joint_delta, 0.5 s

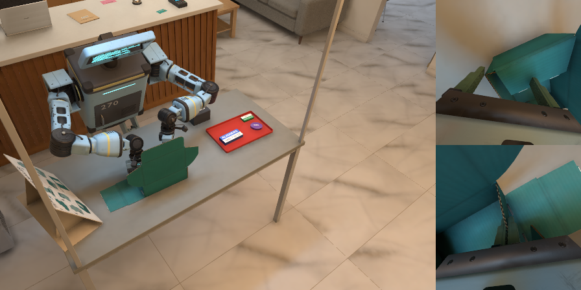R joints 114 23 -110 106 -121 77 -70, 515 -95 859, 41 -12 -90, -31 -95 -1, 2. L joints 98 35 -82 117 70 -88 133, 448 99 905, 16 -10 -98, 79 -59 19, 97. Torso joints 430. Base. Camera 1581 -467 2178, -57 44 -70, 58 81 4

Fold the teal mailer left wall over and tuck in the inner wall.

R494499495494495493498498 L505500502479514506437493 B500500500
